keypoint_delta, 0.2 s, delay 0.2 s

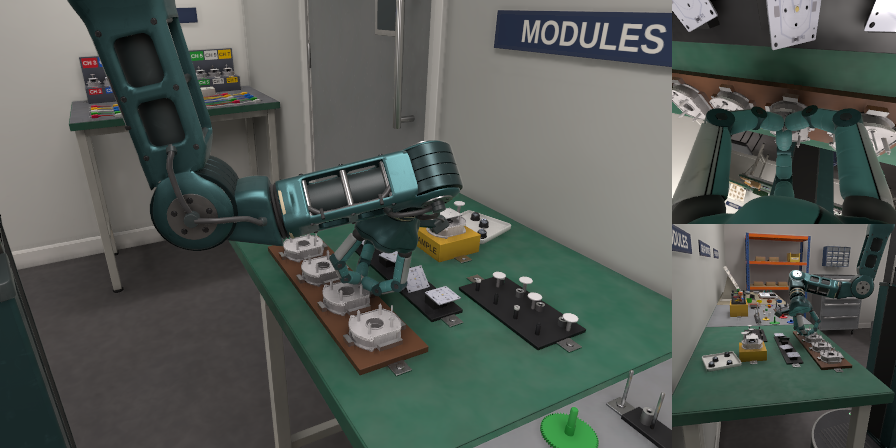R 26 394 642, -37 92 13, -11 9 -99, 3, tips 0 -9 136, 9 5 136, -9 5 135. Base. Camera 429, -1 42 91, 100 2 0

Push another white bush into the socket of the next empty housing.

R480495506542516482543514490t500503497i495497496m505497497
